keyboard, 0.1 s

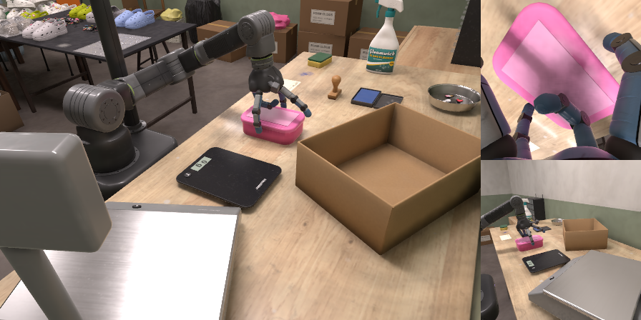R 65 492 899, 15 98 -9, -84 17 52, 78, tips 0 -114 128, 77 0 146, 0 -20 94, -77 0 146. Camera 1424, -3 58 81, 100 5 0

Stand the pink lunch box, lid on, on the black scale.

> f1
